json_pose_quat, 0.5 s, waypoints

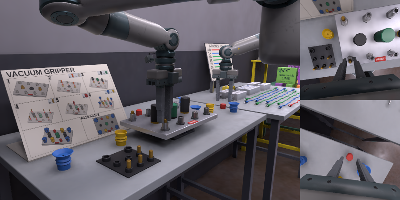R 490 -473 54, 0 0 -100, -98 -21 0, 52. L 392 169 103, 0 0 -100, 0 -100 0, 26. Base. Camera -118 797 340, 66 -72 -21, -74 -68 0
{"right": {"position": [0.490, -0.473, 0.054], "rotation": [0.001, 0.779, -0.627, -0.002], "gripper": 0.052}, "left": {"position": [0.392, 0.169, 0.103], "rotation": [0.001, -1.000, 0.000, 0.001], "gripper": 0.026}, "base": [0.000, 0.000, 0.000]}

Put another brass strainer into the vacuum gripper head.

{"right": {"position": [0.490, -0.472, 0.054]}, "left": {"position": [0.391, 0.169, 0.114]}}
